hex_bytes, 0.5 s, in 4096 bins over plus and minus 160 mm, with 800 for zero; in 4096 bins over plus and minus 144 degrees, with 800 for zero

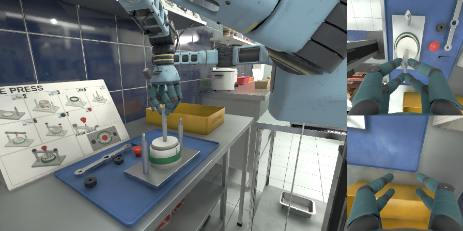R -62 185 840, 0 100 0, -89 0 46, 45, tips 19 -31 131, 19 31 131, -19 31 131, -19 -31 131. L -22 127 555, 4 100 -4, -84 5 54, 7, tips 18 11 129, 19 -12 130, -19 -4 131, -19 5 130. Base. Camera 310, -1 25 97, 100 2 0

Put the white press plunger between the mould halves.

8008008008008008009698008008008008008008008008008008008007FF7FD8428058007FEFFF800800800800800800800800800800800800800800800
